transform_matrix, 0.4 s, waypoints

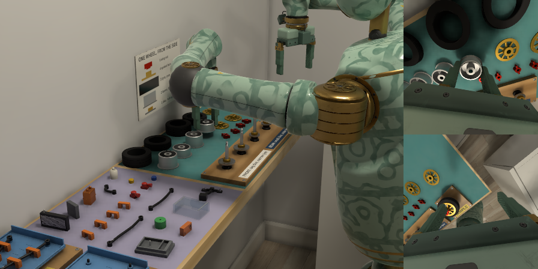R 483 -314 130, 0 0 -100, -32 -95 0, 110. L 568 31 39, -1 0 -100, -42 -91 1, 44. Camera -271 1196 558, 55 -75 -36, -81 -59 -1
right matrix: 0.948 -0.317 -0.001 0.483 -0.317 -0.948 0.000 -0.314 -0.001 0.000 -1.000 0.130; gripper: 0.110
left matrix: 0.906 -0.424 -0.009 0.568 -0.424 -0.906 -0.003 0.031 -0.007 0.007 -1.000 0.039; gripper: 0.044

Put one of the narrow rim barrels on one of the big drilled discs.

right matrix: 0.948 -0.317 0.000 0.483 -0.317 -0.948 0.000 -0.313 0.000 0.000 -1.000 0.131
left matrix: 0.905 -0.424 -0.009 0.511 -0.424 -0.905 -0.003 0.057 -0.007 0.006 -1.000 0.093; gripper: 0.036
